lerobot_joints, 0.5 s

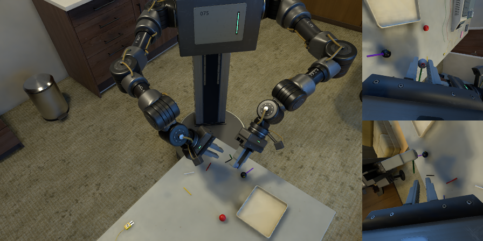R joints 85 20 -83 59 -68 30 -71, 639 -74 113, -9 69 -72, 38 -65 -66, 16. L joints 84 19 -94 84 -33 -14 -11, 687 -17 105, 50 -59 -64, 17 -66 73, 22. Torso joints 672. Camera 1158 -176 868, -67 -2 -74, 5 100 -7
{"right_j1.pos": 84.8, "right_j2.pos": 20.2, "right_j3.pos": -82.5, "right_j4.pos": 58.8, "right_j5.pos": -67.9, "right_j6.pos": 29.7, "right_j7.pos": -71.0, "right_grip.pos": 14, "left_j1.pos": 84.2, "left_j2.pos": 19.3, "left_j3.pos": -94.2, "left_j4.pos": 83.7, "left_j5.pos": -33.2, "left_j6.pos": -14.3, "left_j7.pos": -11.3, "left_grip.pos": 20, "t1.pos": 672.5}

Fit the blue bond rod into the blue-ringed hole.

{"right_j1.pos": 83.9, "right_j2.pos": 27.4, "right_j3.pos": -80.4, "right_j4.pos": 87.8, "right_j5.pos": -68.2, "right_j6.pos": 3.4, "right_j7.pos": -56.4, "right_grip.pos": 14, "left_j1.pos": 85.0, "left_j2.pos": 18.1, "left_j3.pos": -96.4, "left_j4.pos": 71.9, "left_j5.pos": -31.6, "left_j6.pos": 12.6, "left_j7.pos": -29.3, "left_grip.pos": 0, "t1.pos": 672.5}
